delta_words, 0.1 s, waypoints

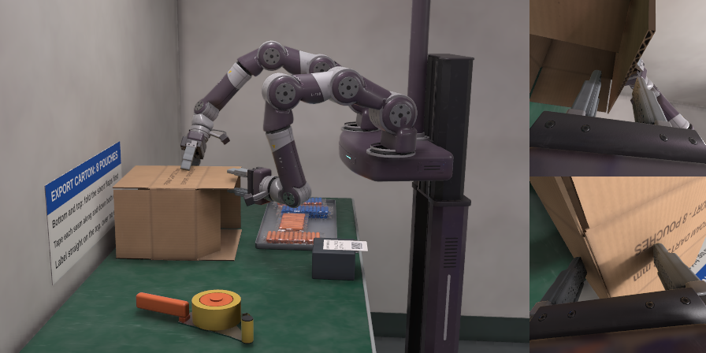R -237 468 2011, -22 79 -58, -1 -59 -81, 94. L -90 454 1855, -78 0 63, 0 -100 0, 45. Base. Camera 658, 0 23 97, 100 0 0

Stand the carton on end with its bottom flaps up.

R right 2 down 12 near 1 tipaway 2 L left 19 down 1 away 12 tipaway 0 B500500500
